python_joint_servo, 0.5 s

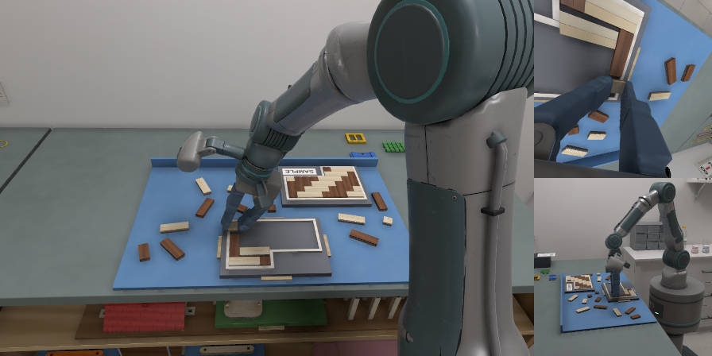R joints -7 16 117 28 42 1, 504 134 50, 9 33 -94, 24 91 35, 18. Torso joints 29. Base. Camera -37 245 597, 75 -26 -61, -30 -95 4
arm.servo_j([-0.114, 0.286, 2.042, 0.497, 0.736, 0.013])
arm.gripper.move(0.018)
torso.move(0.029)
base.move(0.000, 0.000, 0.000)

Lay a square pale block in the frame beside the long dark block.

arm.servo_j([-0.110, 0.289, 2.044, 0.492, 0.739, 0.015])
arm.gripper.move(0.016)
